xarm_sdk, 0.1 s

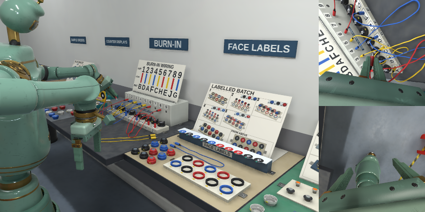R 284 -369 157, -1 0 -100, -54 -84 0, 110. L 523 420 153, 65 2 -76, -67 50 -55, 11. Base. Camera 228 -1131 528, 34 90 -28, 93 -36 -1
right.set_servo_cartesian([284.2, -369.2, 156.9, 180.0, 0.6, -32.5])
right.set_gripper_position(850)
left.set_servo_cartesian([523.2, 419.8, 152.5, -144.1, 19.7, -113.1])
left.set_gripper_position(82)
base.move(0.0, 0.0, 0.0)

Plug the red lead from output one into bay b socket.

right.set_servo_cartesian([284.0, -369.2, 157.0, 179.9, 0.5, -32.5])
left.set_servo_cartesian([522.3, 475.7, 150.8, -157.9, 37.1, -133.9])
left.set_gripper_position(0)
base.move(0.1, 0.0, 0.0)
